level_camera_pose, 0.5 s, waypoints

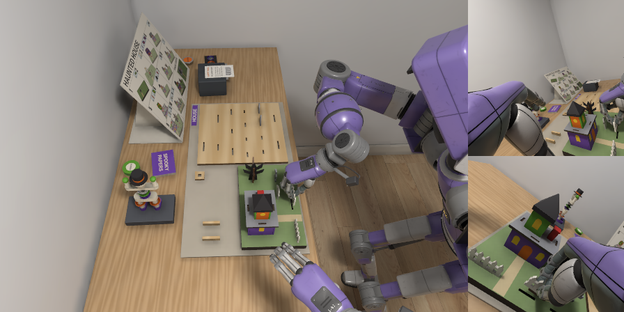R 174 810 508, -7 100 0, -100 -7 -3, 0, tips 15 39 124, 24 53 125, 7 53 126, -11 44 55. L 140 657 231, -10 82 57, 68 47 -56, 96, tips 15 12 123, 21 -106 124, 4 -106 125, -13 -107 122. Base. Camera 887, 0 78 62, 100 0 0
R544703377493600500400493497000t500500500i500500500m500500500r500500500 L535664308490582557568547444096t500500500i500500500m500500500r500500500 B500500500

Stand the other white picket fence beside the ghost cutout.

R544705374493600501400493497000t502513496i499494498m499494497
